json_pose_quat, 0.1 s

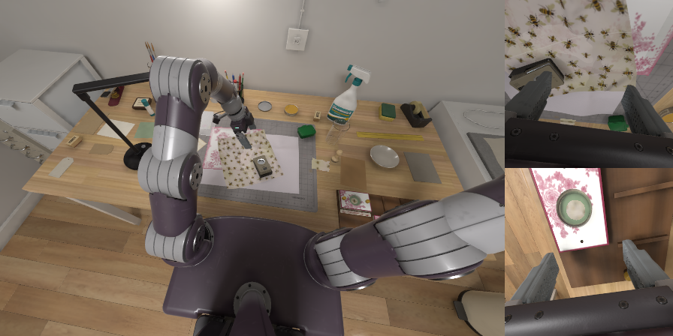R 212 -528 52, 0 -1 -100, 100 -2 0, 86. L 499 80 92, 1 -35 -94, 100 -6 3, 94. Base. Camera 7 8 689, 49 6 -87, 13 -99 0
{"right": {"position": [0.212, -0.528, 0.052], "rotation": [0.001, 0.716, 0.699, -0.004], "gripper": 0.086}, "left": {"position": [0.499, 0.080, 0.092], "rotation": [0.134, 0.719, 0.671, -0.120], "gripper": 0.094}, "base": [0.000, 0.000, 0.000]}

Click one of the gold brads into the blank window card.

{"right": {"position": [0.243, -0.564, 0.056], "rotation": [-0.003, 0.716, 0.699, -0.001], "gripper": 0.046}}
